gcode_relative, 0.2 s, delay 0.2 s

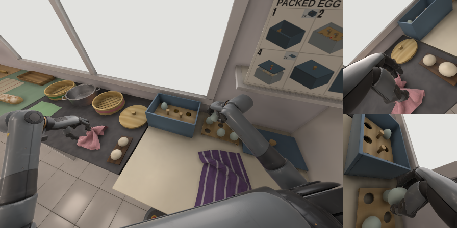R 517 -366 938, 7 -25 -97, 95 32 -1, 41, tips 17 16 124, 26 74 125, 6 74 124, -13 41 58. L 538 368 956, -1 0 -100, -76 64 0, 44, tips 16 -16 124, 26 -77 125, 6 -77 124, -13 -40 67. Base. Camera 128 -16 1456, 66 -14 -74, -20 -98 0

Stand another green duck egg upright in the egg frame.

T1 G91 G1 X28.8 Y29.5 Z13.2 A0.0 B0.1 C2.6 S26.3
T2 G91 G1 X0.0 Y0.0 Z0.0 A0.0 B0.0 C0.0 S43.5
